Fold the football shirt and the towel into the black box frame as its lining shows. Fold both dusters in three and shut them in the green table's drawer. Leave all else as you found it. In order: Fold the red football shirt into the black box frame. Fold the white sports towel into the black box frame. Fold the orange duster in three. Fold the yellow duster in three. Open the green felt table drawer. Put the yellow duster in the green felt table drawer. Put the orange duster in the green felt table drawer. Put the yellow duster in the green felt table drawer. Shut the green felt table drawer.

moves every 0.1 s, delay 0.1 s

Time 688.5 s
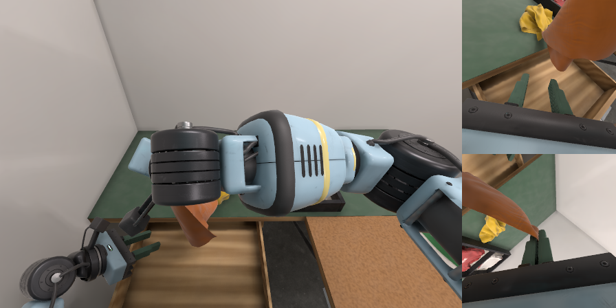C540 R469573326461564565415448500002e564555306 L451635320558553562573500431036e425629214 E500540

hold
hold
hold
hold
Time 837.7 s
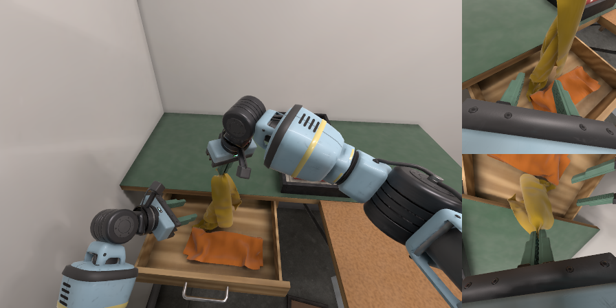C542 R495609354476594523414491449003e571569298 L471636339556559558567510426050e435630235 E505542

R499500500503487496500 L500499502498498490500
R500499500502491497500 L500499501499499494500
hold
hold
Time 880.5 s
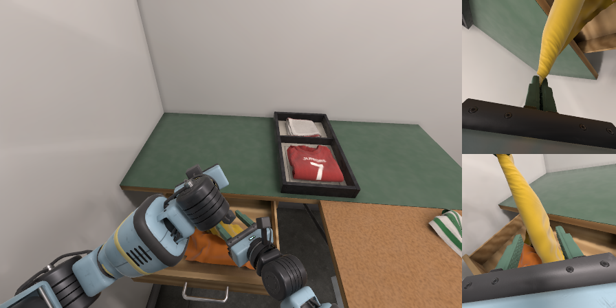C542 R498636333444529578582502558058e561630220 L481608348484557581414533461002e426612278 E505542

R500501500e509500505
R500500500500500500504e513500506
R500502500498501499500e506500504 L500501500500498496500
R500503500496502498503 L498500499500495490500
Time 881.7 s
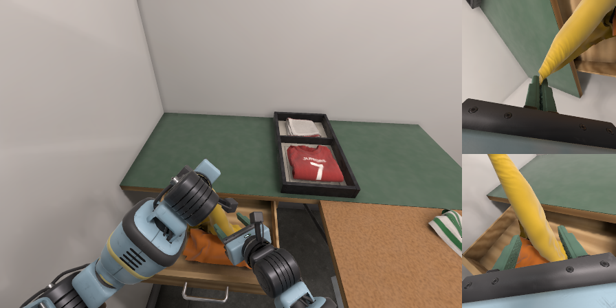C542 R498639332453544577586502552068e562630224 L480608347491561579435556449002e428617272 E505542

R500503499494503497500 L498499499500493486500
R500504499494503497504 L498500499500493486500
R500504500494503496500e494499506 L499500499500494486500
R500505499494503496503e496499507 L498500499500494486500
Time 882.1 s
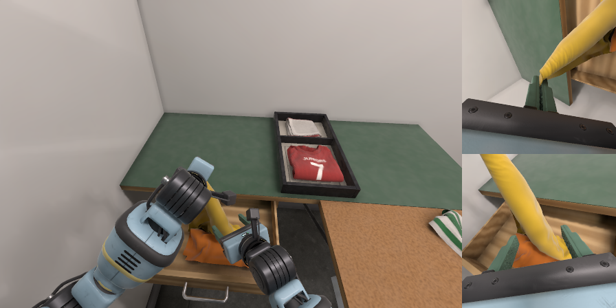C542 R498641332458552574588502547075e558630225 L479608347496562578454568443002e430619268 E505542

R500504499494503497500 L498500500500493486500
R500504499494502497503 L498500499500493486500
R500503499495502496500e496499507 L498499499500493486500
R500503499495503496503e498499509 L498500499500493486500
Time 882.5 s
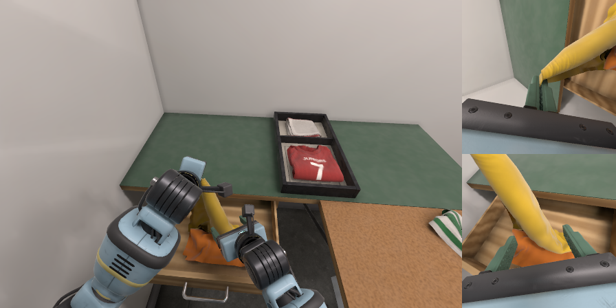C542 R499643332464561571590502544081e556629228 L478608347502562578476576440002e433622263 E505542

R500504499494503497500e498498510 L498500499500494486500
R500503499495503497500e499498508 L498500499500495489500
hold
L500500500500499499500
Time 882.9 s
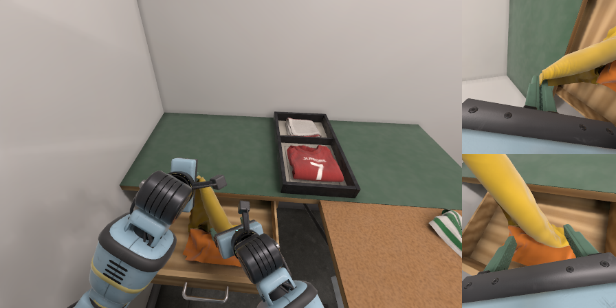C542 R498644331470567568592500540084e555629231 L477608347506562578495578438002e435624260 E505542

hold
hold
hold
R498503503500500500497
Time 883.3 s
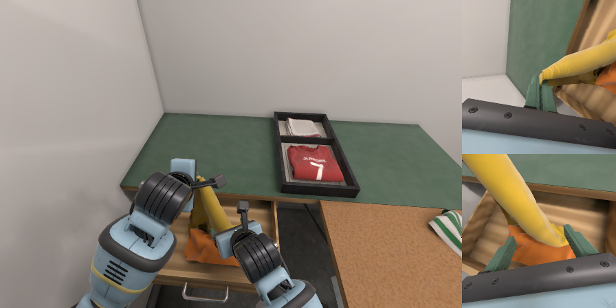C542 R499644331471567568592500540084e555629231 L477608347506562578495578438002e435624260 E505542

R496507505500500500494
R495508506
R495507506500500500497
R494507506
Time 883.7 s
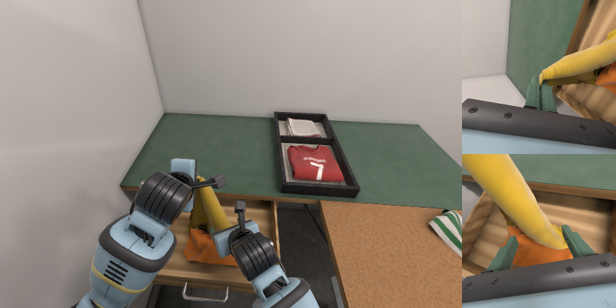C542 R497647334471567568592500540075e554628233 L477608347506562578495578438002e435624260 E505542

R494507506500500500497e502499509
R494507506
R496507505
R497504503
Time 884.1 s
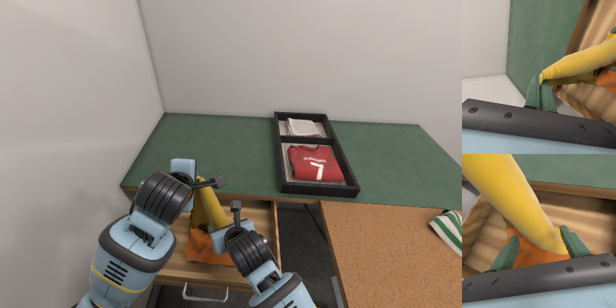C542 R494650336471567568592500540072e554628236 L477608346506562578495578438002e435624260 E505542

hold
hold
R500500500500500500490
hold
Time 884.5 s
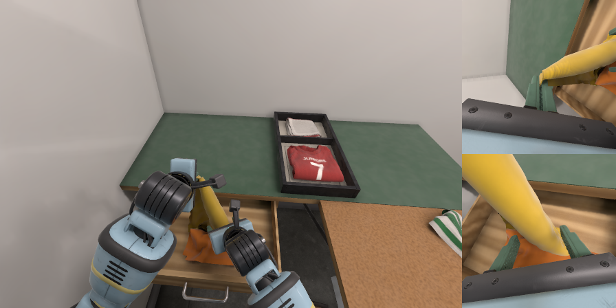C542 R494650336471567568592500540067e553628236 L477607346506562578495579438002e435624260 E505542

hold
hold
R500500500500500500490
hold
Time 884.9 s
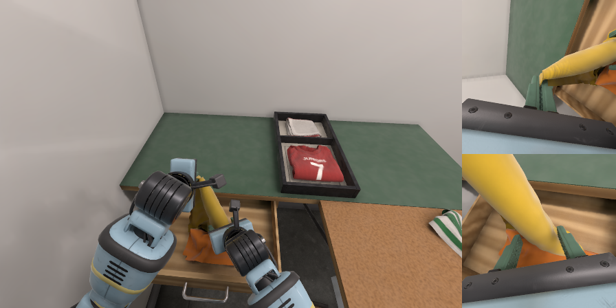C542 R494650336471567568592500540055e553628236 L477608346506562578495579438002e435624260 E505542

R500500500500500500490
hold
R500500500500500500497
hold
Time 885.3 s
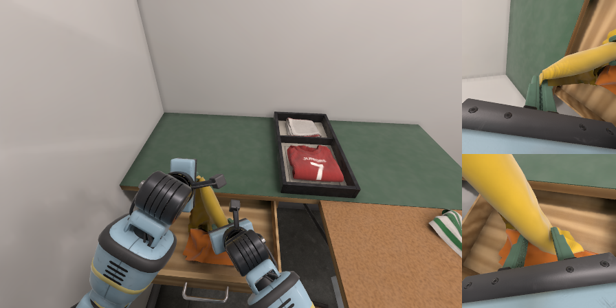C542 R494650336471567568592500540039e553628236 L477608346506562578495578438002e435624260 E505542

R500500500500500500490
R500500500500500500490
hold
hold
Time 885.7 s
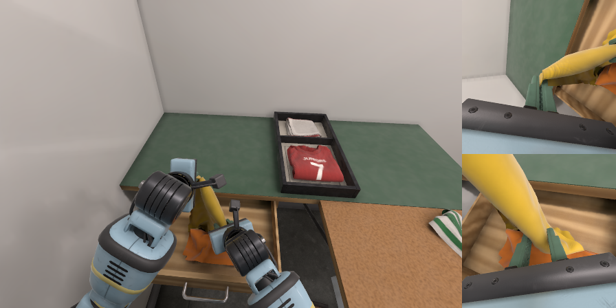C542 R494650336471567568592500540029e553628236 L477608346506562578495579438002e435624260 E505542

R500500499500500500490
R500500499500500500490
R500500500
hold
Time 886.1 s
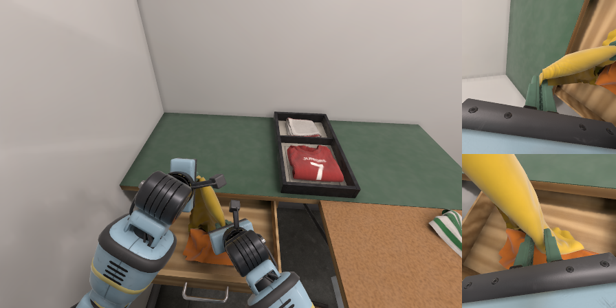C542 R494650336471567568592500540019e553628236 L477608346506562578495579438002e435624260 E505542

R500500500500500500491
hold
hold
hold
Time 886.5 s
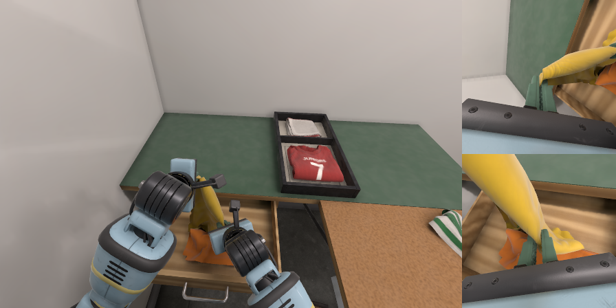C542 R494650336471567568592500540010e553628236 L477608346506562578495579438002e435624260 E505542

R500500500500500500495
R500500500500500500495
hold
hold
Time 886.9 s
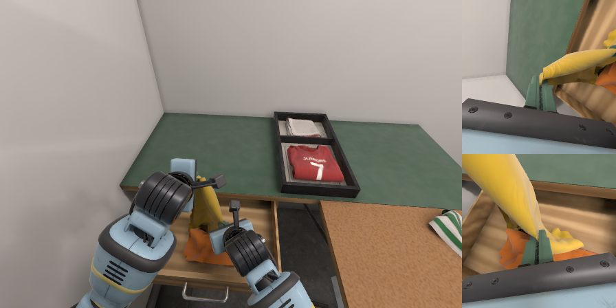C542 R494650336471567568592500540003e553628236 L477608346506562578495579438002e435624260 E505542

hold
hold
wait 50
R500499500500499500500 L499500500
R501497499 L497501500
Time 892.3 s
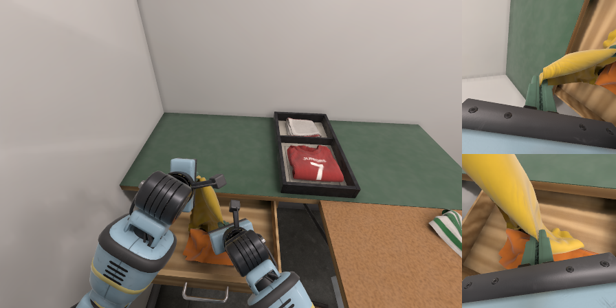C542 R494650336471567568592500540003e554628236 L477608346506562578495578438002e435624260 E505542

R502496499500499500500 L495502500
R501496498500499500500 L495502500
R501495498500499500500 L495502500
R502495498500499500500 L495502500
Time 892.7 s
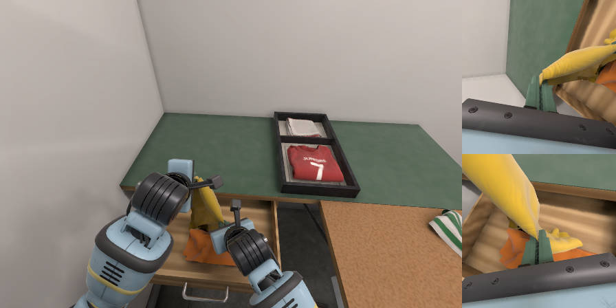C542 R494649336469567568591500541003e555628236 L475608346506562578495579438002e433624259 E505542

R502496499500499501500 L494502500
R502496499501498501500 L494503500
R502495499 L495503500
R501495498500499500500 L495502500
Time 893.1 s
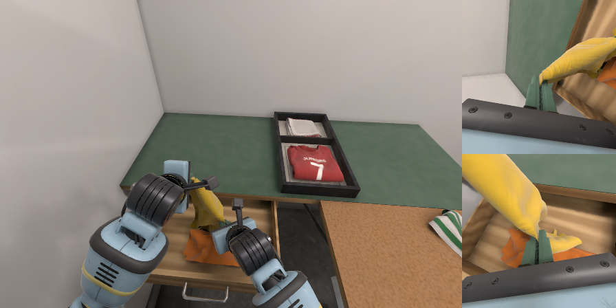C542 R495647335468567567590500543003e556628236 L473609346506562578495578438002e431624258 E505542

R501495498500499500500 L495501500
R502495499 L495502500
R502495499500498500500 L494502500
R502495499 L494502500
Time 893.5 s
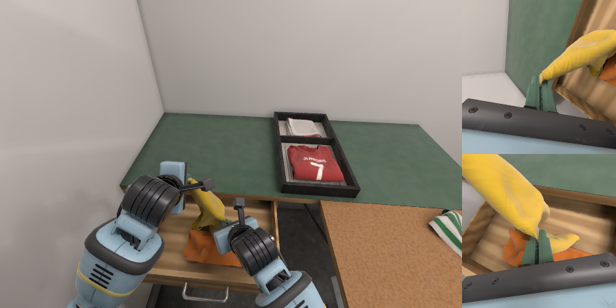C542 R496644334466566567589500545003e558628236 L471610346506562578495579438002e429624257 E505542

R502495499501499500500 L495502500
R502495499501499500500 L495503500
R502495498500498500500 L495502500
R502495498 L495502500
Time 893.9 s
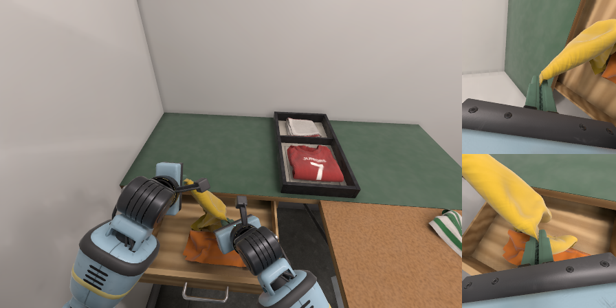C542 R497642334465566567588500547003e559628236 L468611346506562578495578438002e427625256 E505542

R501495499501499501500 L495502500
R501495499501499501500 L494502500
R502495498500498500500 L494502500
R502495498 L495502500
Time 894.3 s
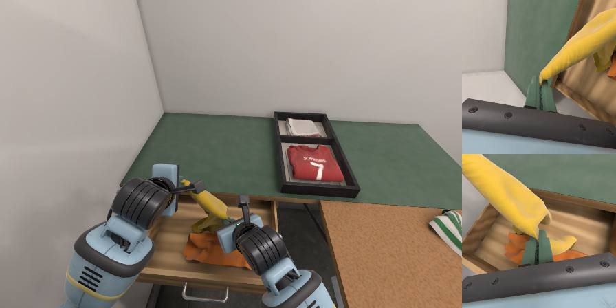C542 R497640333463565566587500548003e561628236 L466612346506562578495579438002e425625254 E505542

R502495499501499500500 L495502500
R502495499501499500500 L495502500
R501495499500499501500 L494502500
R501496499500499501500 L496501500
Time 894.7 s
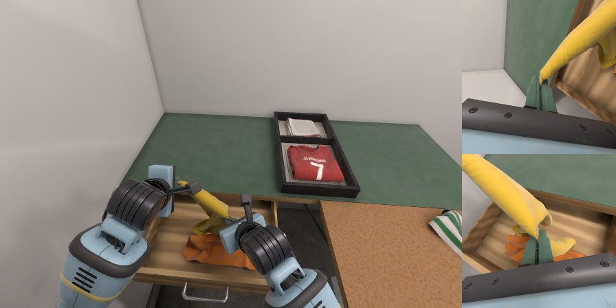C542 R498638332462565566586500550003e562628236 L464613346506562578495578438002e423625253 E505542

hold
hold
R500500500 L500500500
hold
